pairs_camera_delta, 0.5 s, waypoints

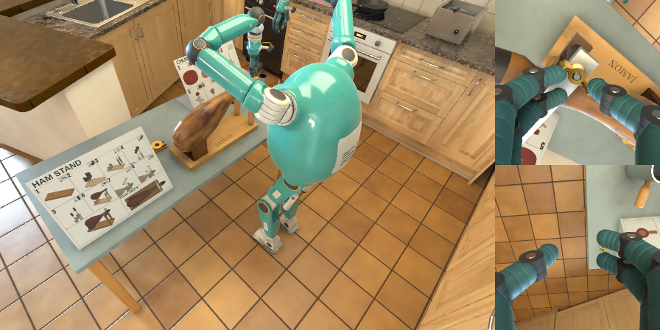R 184 -772 1555, -8 66 75, -71 49 -51, 34, tips 0 -26 145, 12 25 147, -12 25 147. L 24 -432 1272, -4 67 74, -17 73 -67, 17, tips 0 18 145, 12 -17 147, -12 -17 146. Base. Camera 1788, 5 -66 -75

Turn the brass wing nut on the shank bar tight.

R: position x=+0 y=+1 z=+1 rotation rx=-0.1 ry=+0.0 rz=+0.0 grip=+1 thumb thumb_x=+0 thumb_y=-1 thumb_z=+0 index index_x=+0 index_y=+0 index_z=+0 middle middle_x=+0 middle_y=+0 middle_z=+0 | L: position x=+2 y=-9 z=-17 rotation rx=+1.6 ry=-31.9 rz=-35.4 grip=+1 thumb thumb_x=+0 thumb_y=+0 thumb_z=+0 index index_x=+0 index_y=+0 index_z=+0 middle middle_x=+0 middle_y=+0 middle_z=+0 | base forward=+0 left=+0 turn_left=+0.0
